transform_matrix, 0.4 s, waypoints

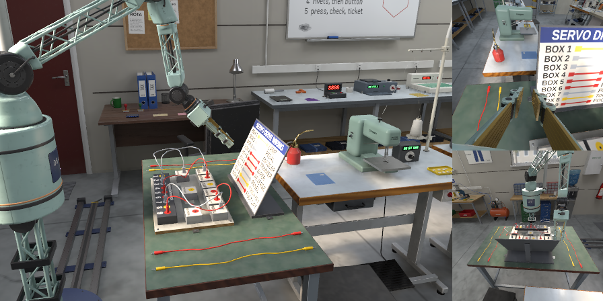R 880 271 973, 68 -12 -72, -21 -98 -4, 27. Base. Camera 489 -1459 1556, 20 92 -34, 98 -21 0
matrix: 0.701 -0.214 0.680 0.880 -0.184 -0.976 -0.118 0.271 0.689 -0.042 -0.724 0.973; gripper: 0.027
base: 0.000 0.000 0.000

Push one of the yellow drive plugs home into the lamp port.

matrix: 0.536 -0.035 0.844 0.961 -0.025 -0.999 -0.026 0.370 0.844 -0.007 -0.536 0.893
